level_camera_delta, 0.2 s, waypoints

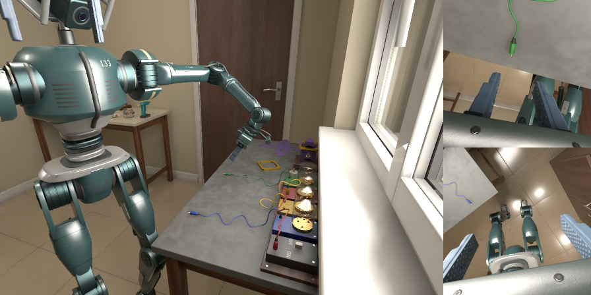R -269 -36 442, 0 100 0, -68 0 -73, 110. L 50 400 944, -49 86 13, -27 0 -96, 44. Base. Camera 508, 0 36 93, 100 1 0

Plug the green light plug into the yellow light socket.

R500500500 L491521516506499516500
